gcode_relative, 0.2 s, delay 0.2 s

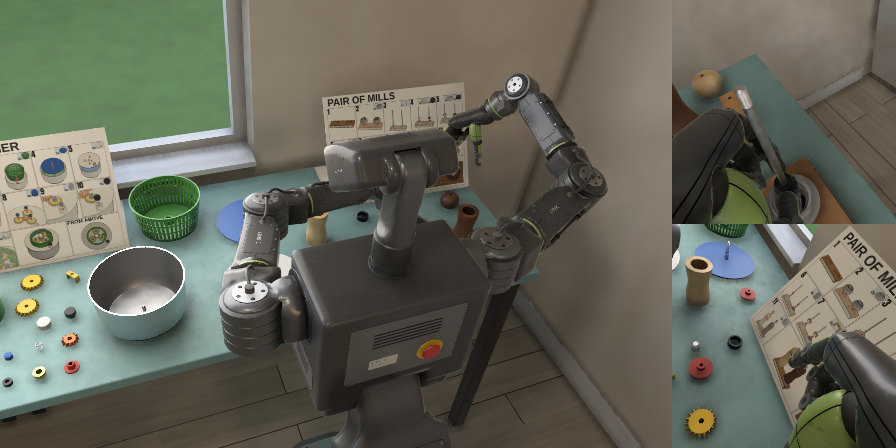R 480 -418 219, -18 18 -97, 71 70 0, 72, tips 15 -12 123, 16 106 124, 6 44 74, -10 40 66, -21 39 59. L 301 -256 56, -38 7 -92, 17 99 0, 8, tips 18 -30 107, 18 -62 108, 6 -44 67, -10 -42 59, -21 -41 54. Base. Camera -544 343 1079, 68 -30 -67, -35 -94 6

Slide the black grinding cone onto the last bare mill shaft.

T1 G91 G1 X0.0 Y0.0 Z0.0 A0.0 B0.0 C0.0 S71.7
T2 G91 G1 X0.3 Y0.9 Z-4.8 A0.0 B0.0 C0.0 S3.9
T2 M100 (index) -0.5 -1.8 1.6
